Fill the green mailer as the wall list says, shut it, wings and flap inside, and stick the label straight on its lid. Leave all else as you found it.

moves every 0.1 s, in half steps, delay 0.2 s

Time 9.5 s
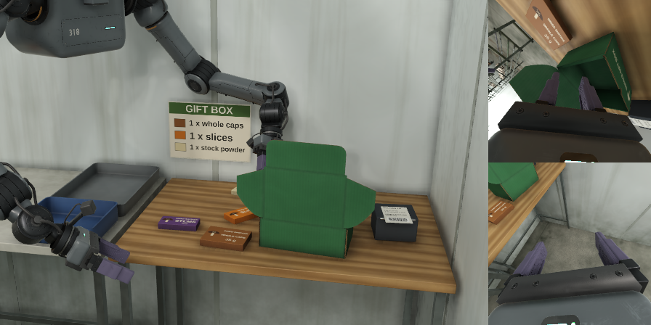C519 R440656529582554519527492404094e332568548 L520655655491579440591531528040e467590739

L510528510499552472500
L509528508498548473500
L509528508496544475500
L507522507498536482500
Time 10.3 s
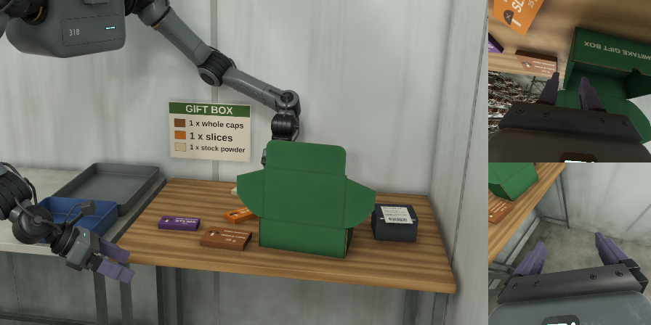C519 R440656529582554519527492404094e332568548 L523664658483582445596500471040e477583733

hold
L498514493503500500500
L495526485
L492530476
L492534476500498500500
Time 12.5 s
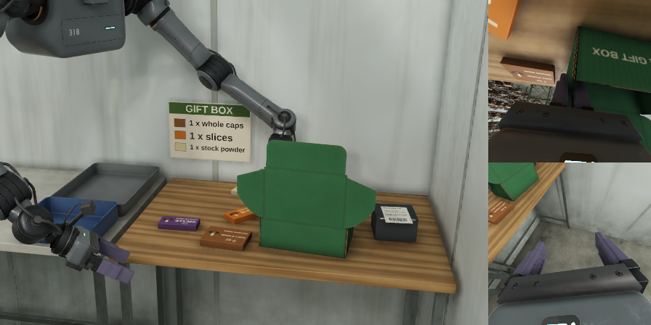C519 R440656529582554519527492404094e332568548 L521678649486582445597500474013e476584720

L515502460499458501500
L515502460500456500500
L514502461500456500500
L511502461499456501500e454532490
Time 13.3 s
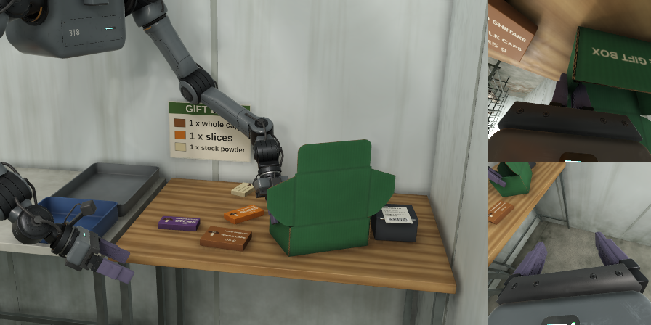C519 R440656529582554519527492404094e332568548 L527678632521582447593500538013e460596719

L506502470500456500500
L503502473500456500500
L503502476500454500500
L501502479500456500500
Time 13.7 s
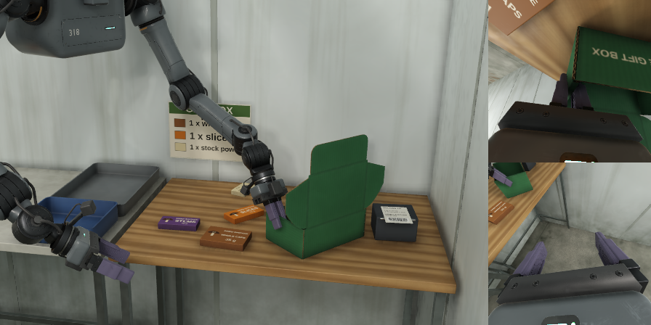C519 R440656529582554519527492404094e332568548 L529678626538582457575500566013e453600712

L497502483500456500500
L494502486500456500500
L491502489500458500500
L493502493500464500500
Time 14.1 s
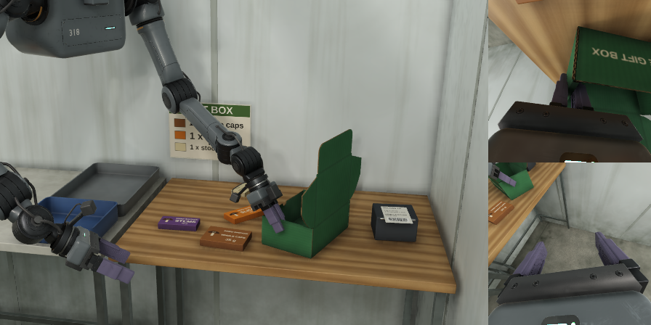C519 R440656529582554519527492404094e332568548 L528678622550582472548500588013e449600703

L493502496500474500525
L496502499500486500500
hold
L499500499
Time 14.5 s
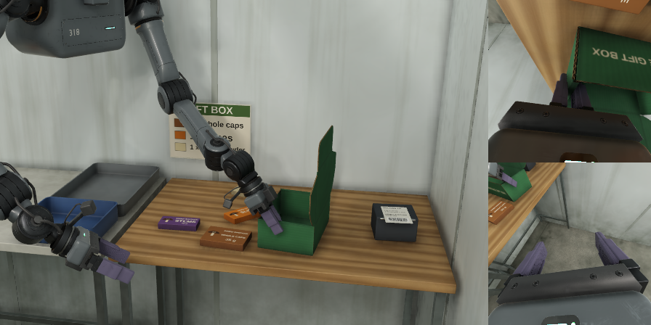C519 R440656529582554519527492404094e332568548 L527678621555582483529500596013e447598696

hold
hold
hold
hold
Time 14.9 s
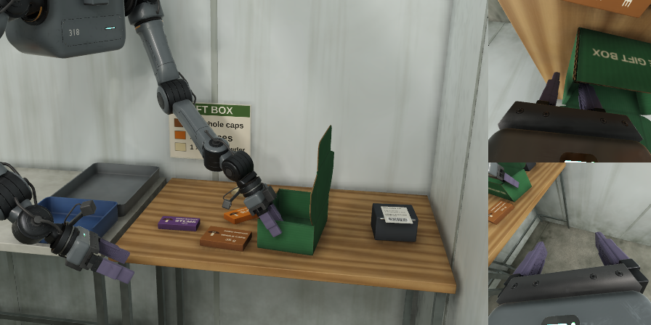C519 R440656529582554519527492404094e332568548 L527678621555582483529500596038e447598696

hold
L492488503
L482472508
L472458510
L469446510
L476430508
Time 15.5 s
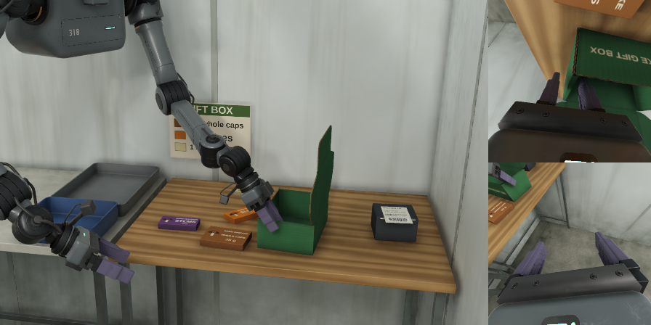C519 R440656529582554519527492404094e332568548 L523672622555582483529500596038e444601701

L487420505
L496420502
L500428500
L500444500
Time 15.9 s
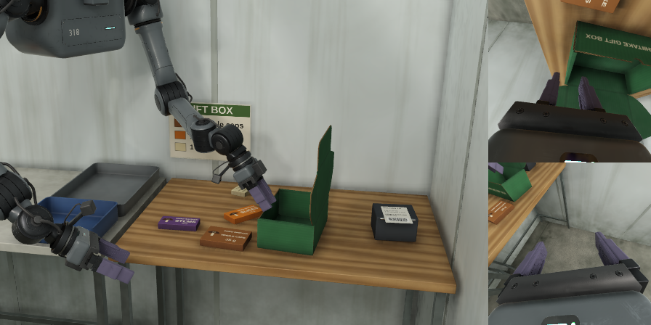C519 R440656529582554519527492404094e332568548 L519655623555582483529500596038e444602708

L503464500
L501482499
hold
hold
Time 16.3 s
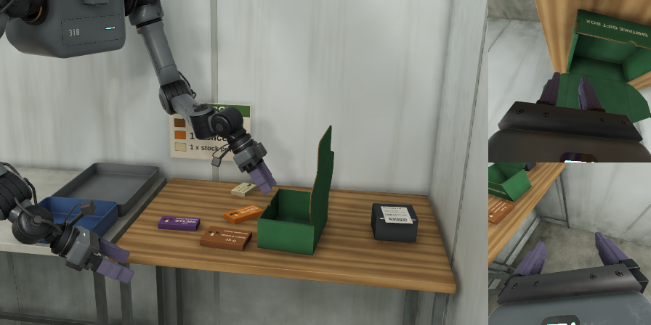C519 R440656529582554519527492404094e332568548 L520646623555582483529500596038e447602709

hold
B500500501
B503499508
B509497522
B515496538
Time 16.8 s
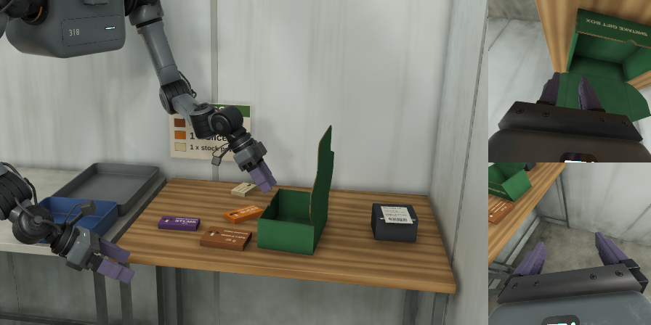C519 R441656529582554520528492404094e334568548 L520647624555582484528500596038e447602709

B520494550
B523493560
B525493566
B527493568
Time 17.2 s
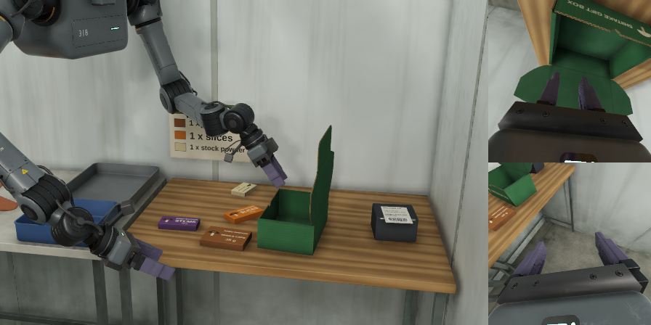C519 R467656534578554531542492409094e359568536 L532646639557582492514500599038e447602713

B526493567
B524493562
B520494553
B516495541
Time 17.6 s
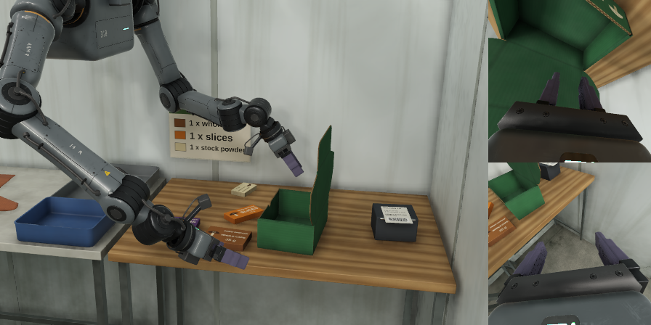C519 R503656547570554547559492420094e396568527 L544646663557582503494500600038e446602717

B510497526
B504499511
hold
hold
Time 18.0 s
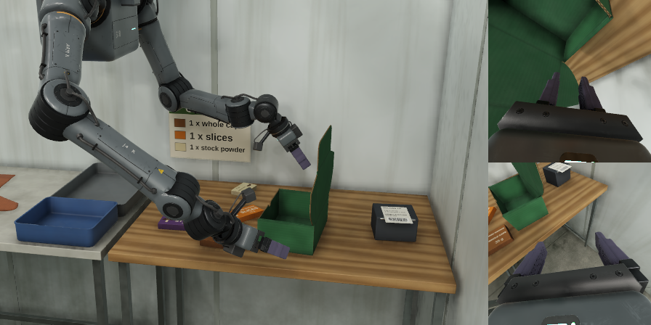C519 R517656555565554553566492426094e412568525 L548646674557582509485500599038e445602719

hold
hold
hold
hold
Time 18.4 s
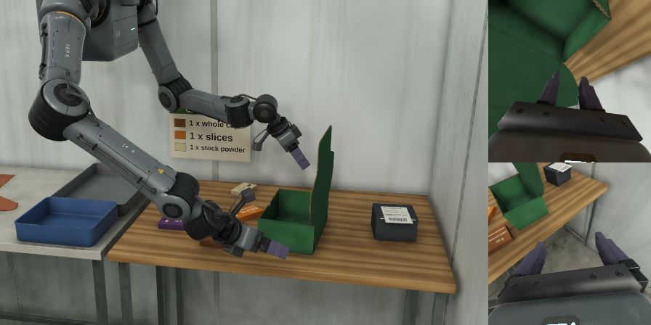C519 R517656554566554553566492425094e412568525 L548646674556582509485500599038e445602720

R500510500e500510500 L500510500e500510500
R500524500e500524500 L500524500e500524500
R499536501e500536500 L500536500e500536500
R500538500e499538499 L500536500e500540500
R500528500e499530499 L500528500e500532500
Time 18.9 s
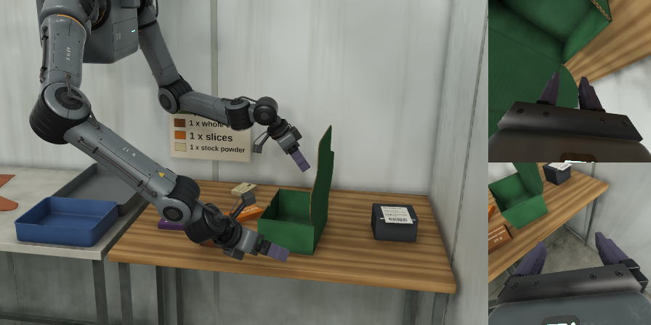C519 R517660554566554553566492425094e412573525 L548650674556582509485500599038e445606719

R501512499 Le501514501
hold
hold
hold
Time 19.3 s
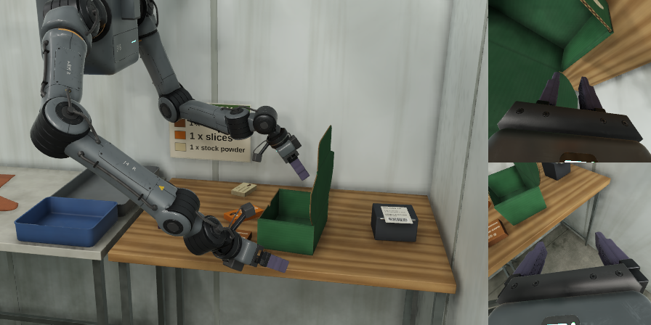C519 R517665554566554553566492425094e412577525 L548655674557582509485500599038e445610720

R499500501
R499500501501502501460 L499502499500502500477
R495502509503508508460 L488500495506510503500
R489506520508514515460 L476500491512520508500
